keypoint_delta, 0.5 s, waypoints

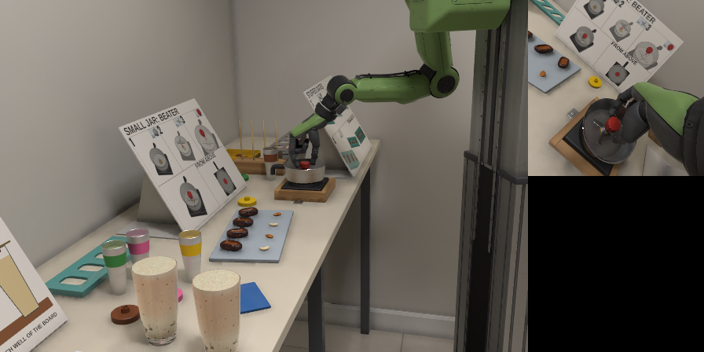R 94 417 1539, 0 100 0, -99 0 13, 15, tips 2 25 125, 27 66 126, 7 45 73, -10 41 65. Base. Camera 510, -1 28 96, 100 5 0

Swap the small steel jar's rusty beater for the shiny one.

R500500500485500502515500498t504513500i499486498m500500500r500500500 B500500500
